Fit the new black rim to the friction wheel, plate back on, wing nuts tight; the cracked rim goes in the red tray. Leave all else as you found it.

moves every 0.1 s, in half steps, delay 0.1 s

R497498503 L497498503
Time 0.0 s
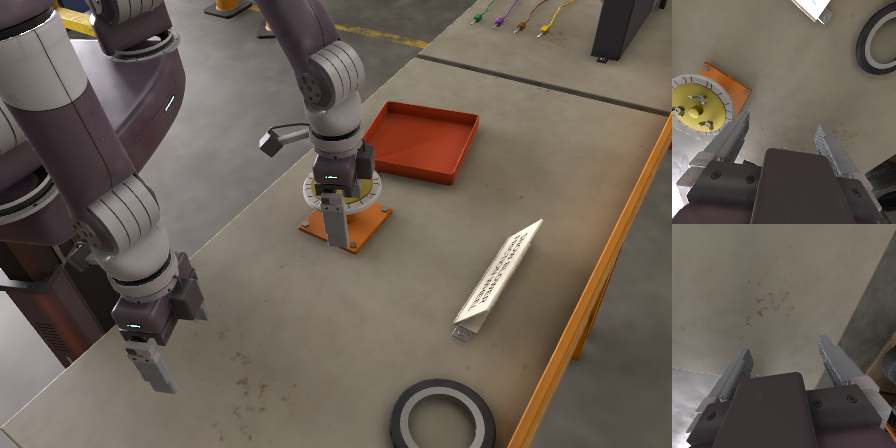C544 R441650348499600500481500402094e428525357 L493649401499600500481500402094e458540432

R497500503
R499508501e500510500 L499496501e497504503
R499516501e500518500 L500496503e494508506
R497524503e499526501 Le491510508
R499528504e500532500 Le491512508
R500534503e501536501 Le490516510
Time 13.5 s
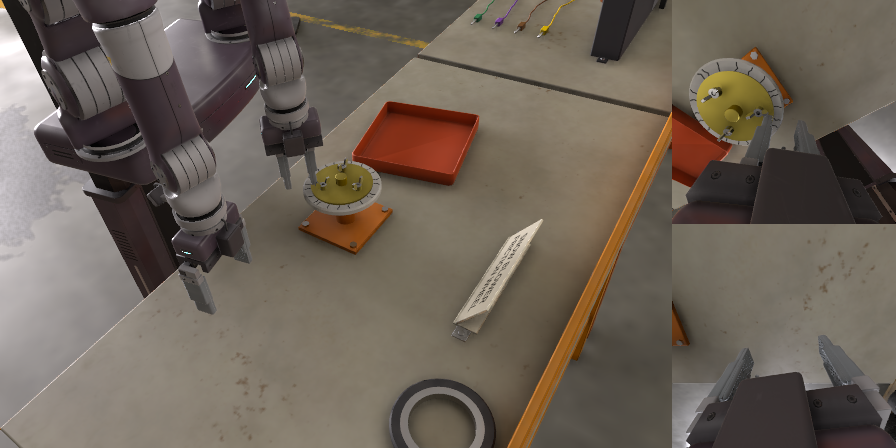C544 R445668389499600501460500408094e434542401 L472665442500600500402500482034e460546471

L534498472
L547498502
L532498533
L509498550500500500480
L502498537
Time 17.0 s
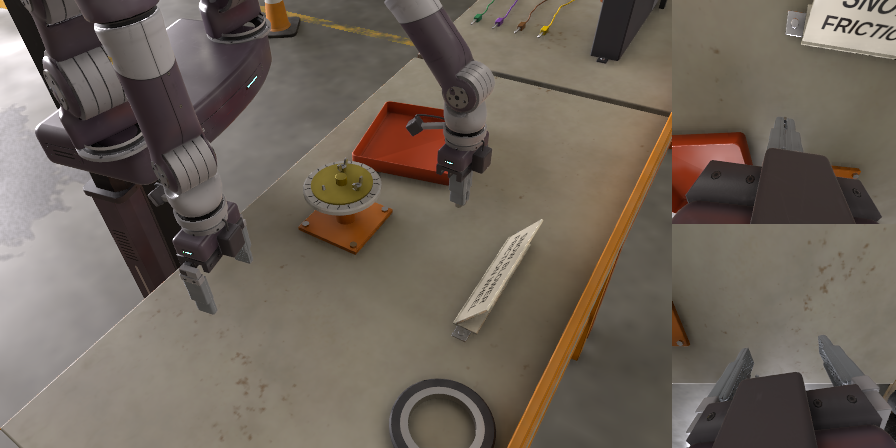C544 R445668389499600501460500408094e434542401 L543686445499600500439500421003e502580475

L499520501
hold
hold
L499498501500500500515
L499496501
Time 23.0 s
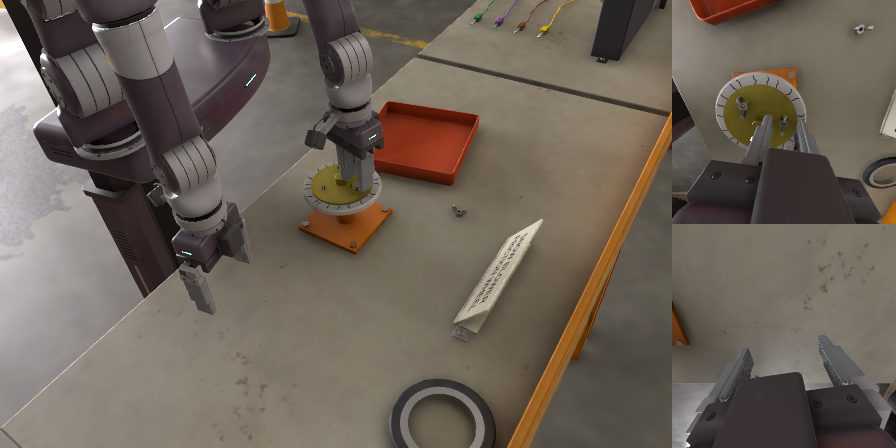C544 R445668389499600501460500408094e434542401 L497666441500600500565500424034e475550473

L489502477
L475498466
L491498459
L519498462
L541498488
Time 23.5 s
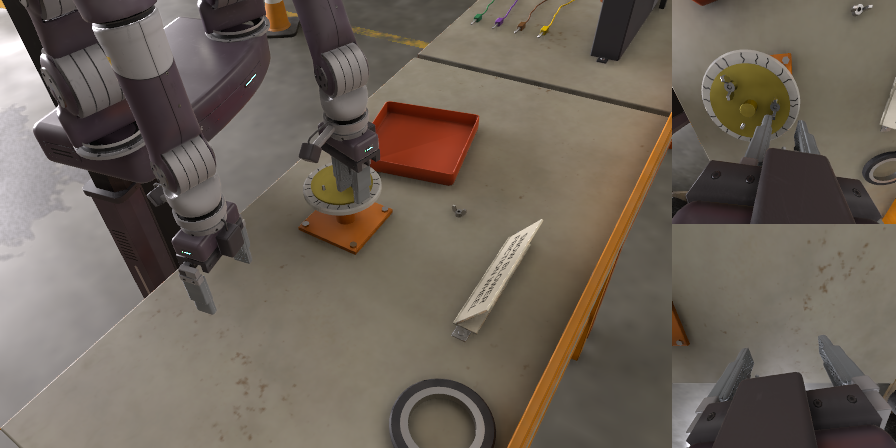C544 R445668389499600501460500408094e434542401 L496666433500600501565501424034e473553469

L549498516
L548498538
L539498546
L509498550
L475498543
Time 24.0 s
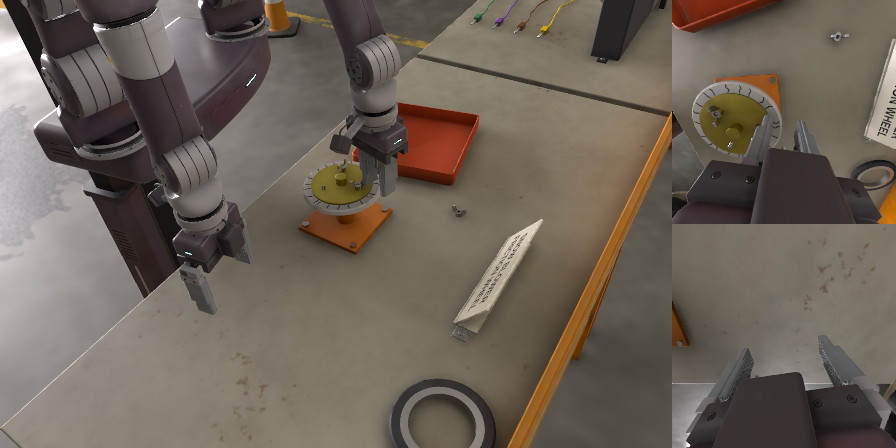C544 R445668389499600501460500408094e434542401 L507666438500600500565500424034e479554472

L456498518
L449498488
L451498467
L458498460
L489498457
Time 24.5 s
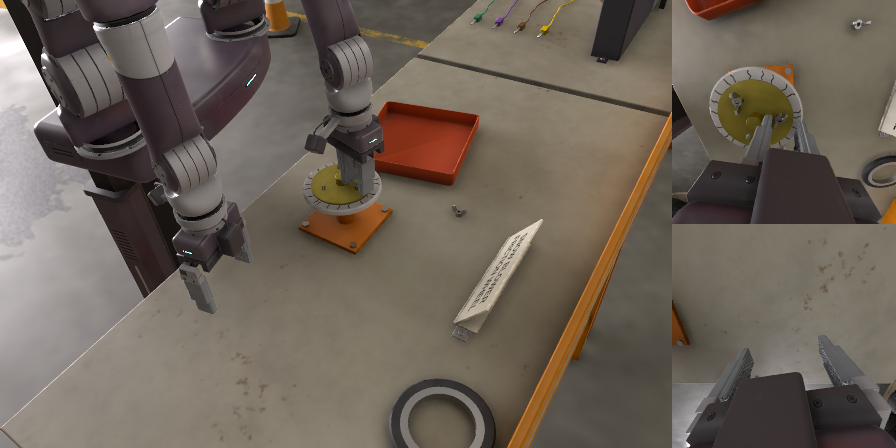C544 R445668389499600501460500408094e434542401 L496666437500600500565500424034e474551472

L522498462
L543498487
L549496516
L548498538
L539498546
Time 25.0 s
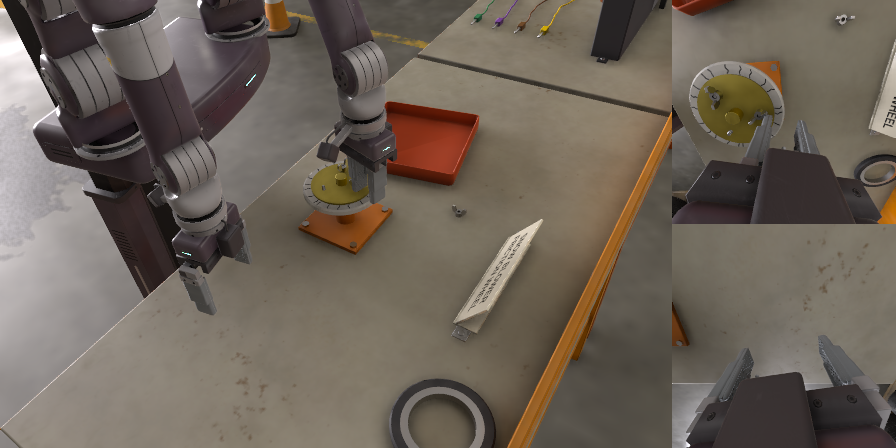C544 R445668388499600501460501408094e434542401 L503666434500600500565500424034e477554469

L508498548
L475498543
L456498518
L449498488
L451498467
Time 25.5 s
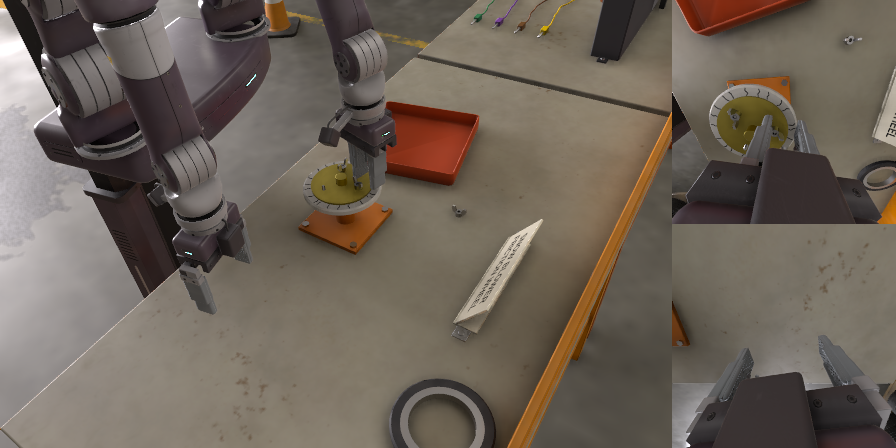C544 R445668389499600501460500408094e434542401 L501666441500600500565500424033e477551474

L458498460
L489498457
L522496459
L543498487
L549498516
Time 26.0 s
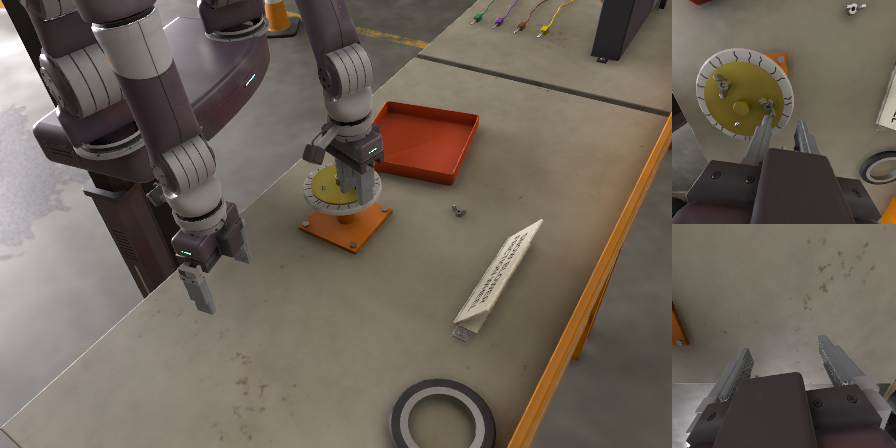C544 R445668389499600501460500408094e434542401 L498665431500600501565501424034e474554469

L546500539
L536498546
L508498548
L477496542
L456496515
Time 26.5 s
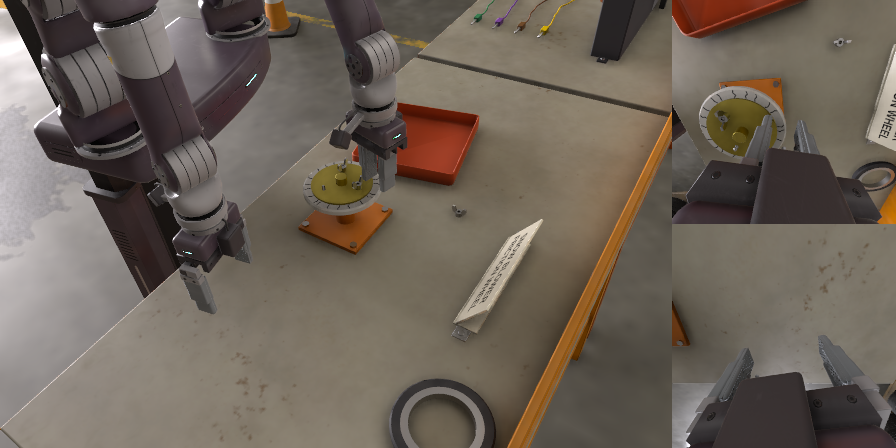C544 R445668389499600501460500408094e434542401 L506666441500600500565500424034e479553473

L451498486
L454498467
L462500461
L492498457
L522498462
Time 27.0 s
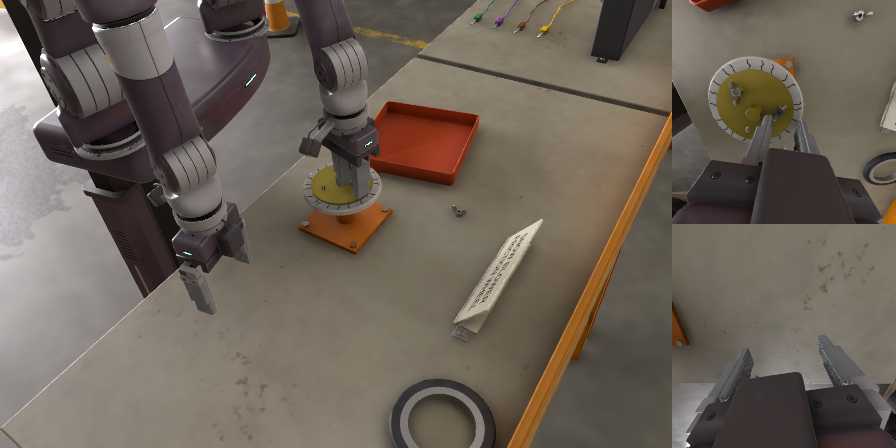C544 R445668389499600501460500408094e434542401 L495665435500600501565500424034e473551471

L540498489
L545498521
L543498539
L536498546
L508498545
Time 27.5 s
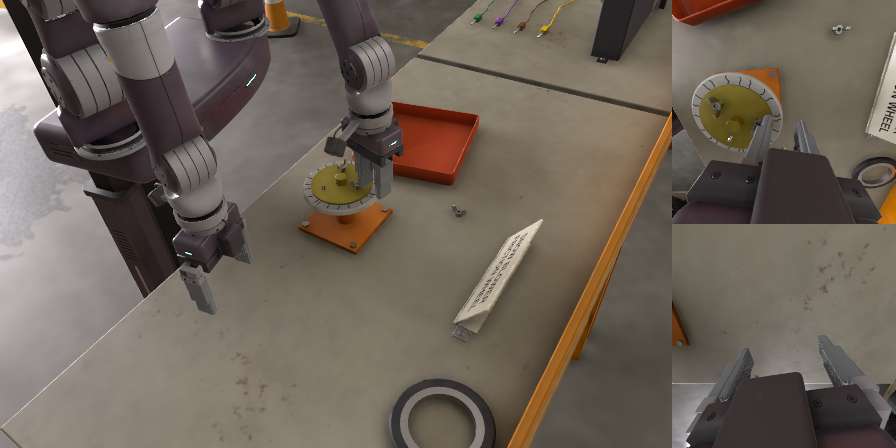C544 R445668389499600501460500408094e434542401 L505665436499600500565500424034e478554471

L477498542
L457498516
L453498489500500500480
L466500488
L482500501500500500478
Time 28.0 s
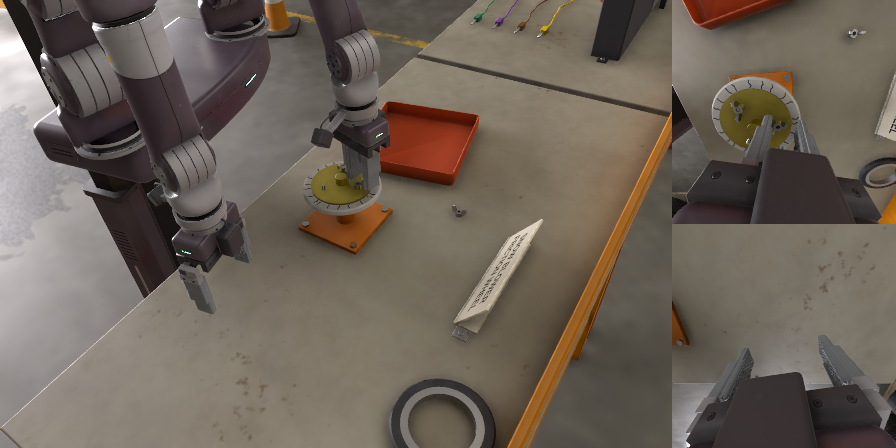C544 R445668389499600501460500408094e434542401 L499665440500600500565500424034e476551474

L491498508
hold
L499498504500500500483
hold
hold
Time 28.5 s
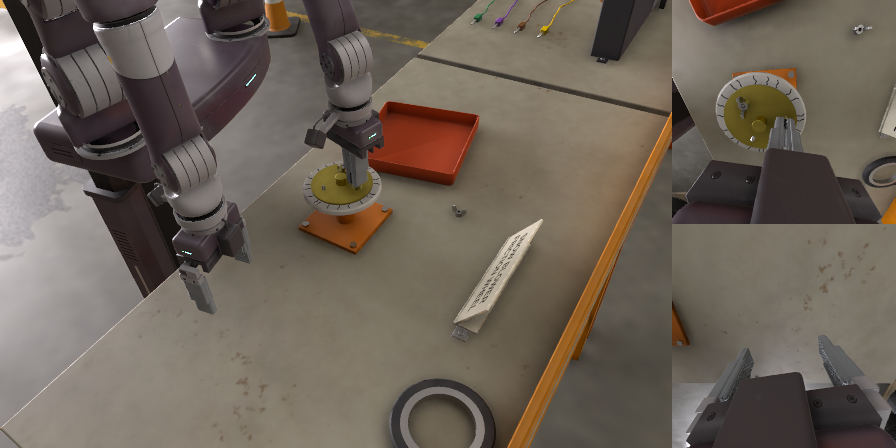C544 R445668389499600501460500408094e434542401 L497665441500600500564500424003e474550473

L499498504500496500500
L499498504500482500500
L499496504500466500500
L499494504500454500500
L499492504500452500500
L499490504499466499500
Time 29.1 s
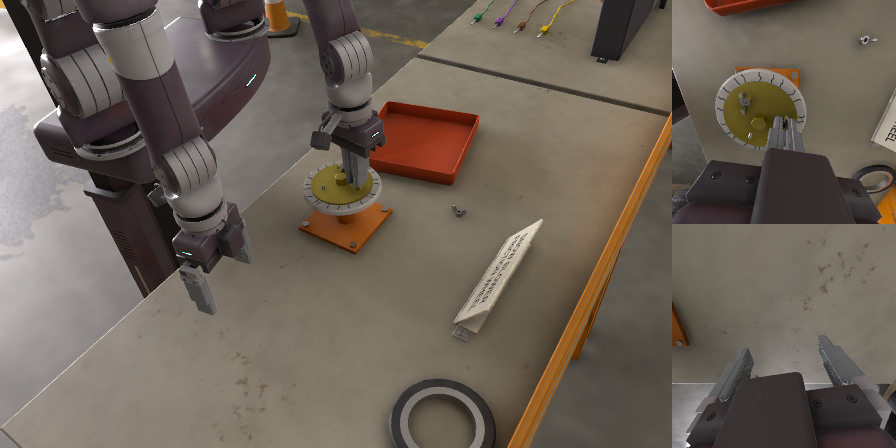C544 R445668389499600501460501408094e434542401 L497665441500600500575500434007e474550474

hold
L499496504500492500500
L500500503
hold
L500496503
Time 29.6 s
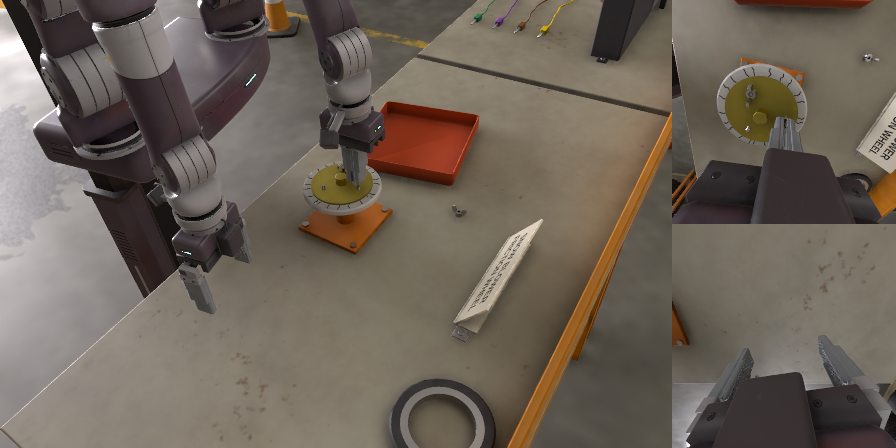C544 R445668389499600501460500408094e434542401 L497664441500600500584500446003e474549474

L503476506500502500500
L511458509500510500500
L545464521500532500500
L582482532501556499500
L604494538501570499500
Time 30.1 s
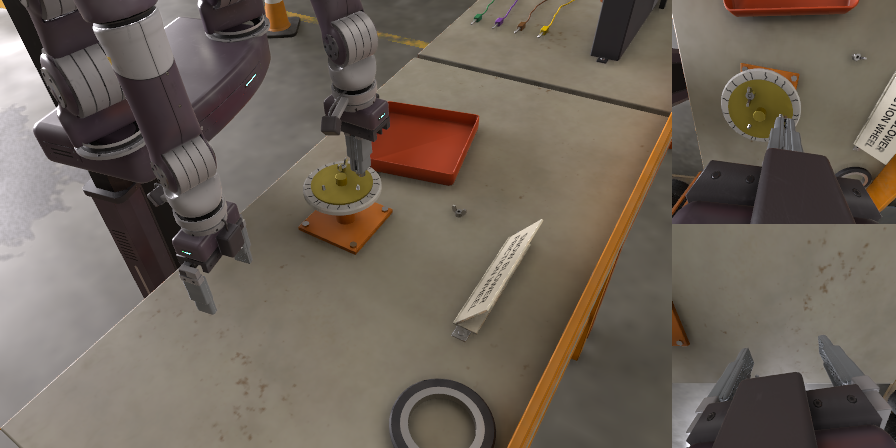C544 R445668389499600501460501408094e434542401 L501658443500600500579500438003e475546477

L608502543501572499500
L605514543500574497500
L600528540500576497500
L594544540500576497500
L591554537501574499500
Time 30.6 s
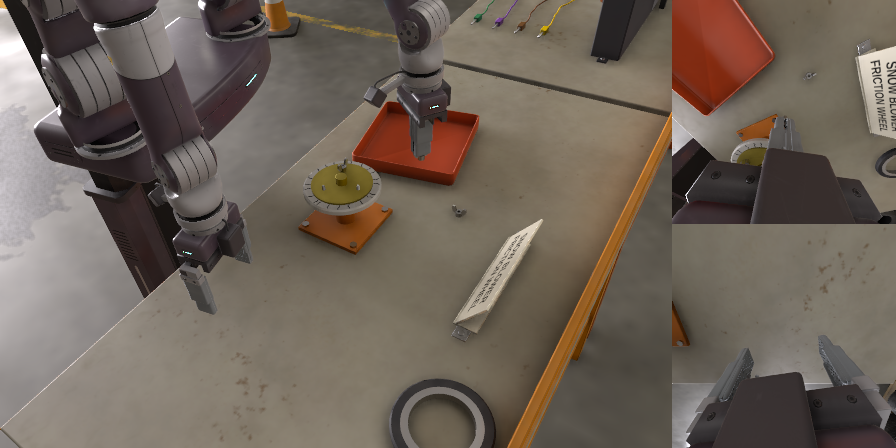C544 R445668389499600501460500408094e434542401 L528661452499600500525500403003e490553483

L590562535501574499500
L589564534500574497500
L587564532499572496500
L579564532500566497500
L556558524500548497500
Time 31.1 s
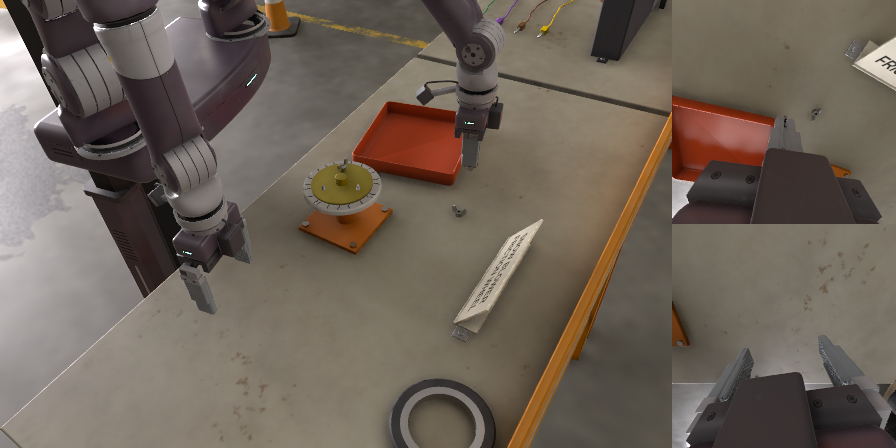C544 R445668389499600501460500408094e434542401 L552677461499600500459499409003e506573486

L529554513500526497500
L510544504500510497500
L501534501
L499520501
hold
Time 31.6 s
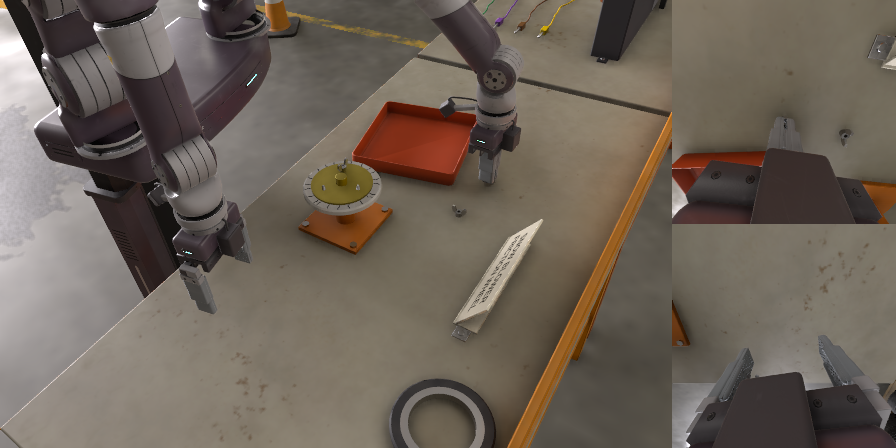C544 R445668389499600501460500408094e434542401 L560690464500600500439500421003e511587487

hold
L499500501500500500515
hold
L499498501
L496492501
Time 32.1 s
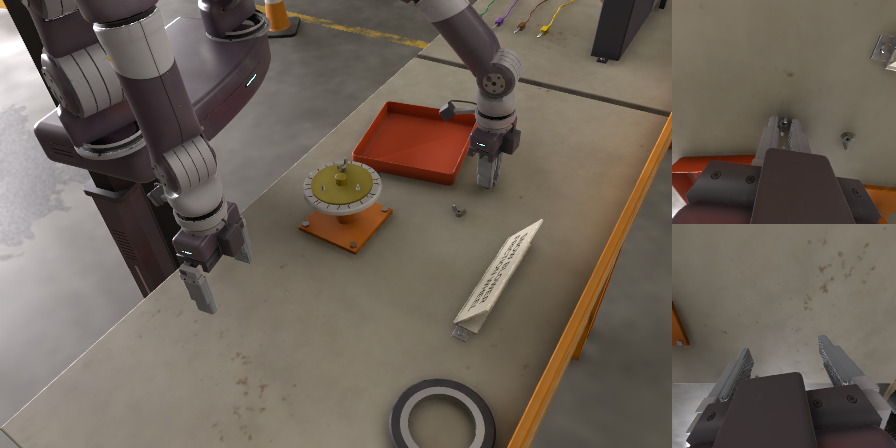C544 R445668389499600501460500408094e434542401 L560690464500600500439500421018e511588487

L490474501500504500500
L482454501500510500500
L455440496500530500500
L427436490500550500500
L408436489501562501500
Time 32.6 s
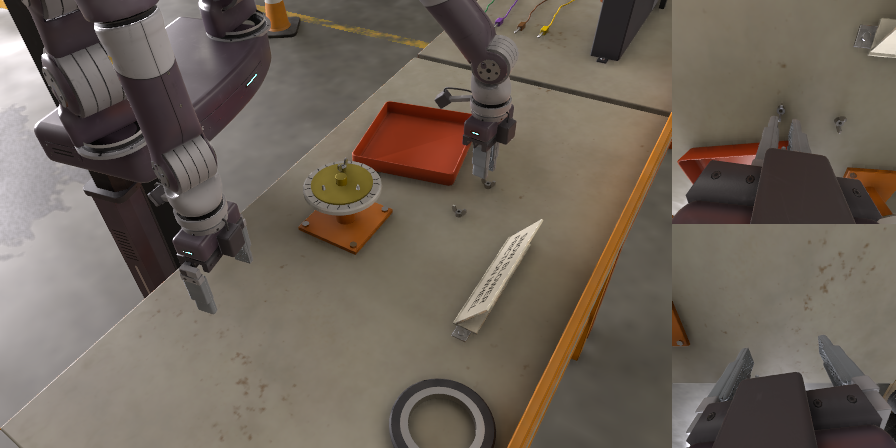C544 R445668389499600501460500408094e434542401 L556683464501600500432500427018e509578487

L405436489501564501500
L405438489501564501500
L403440489501564501500
L400448489501564501500
L396460487501566501500
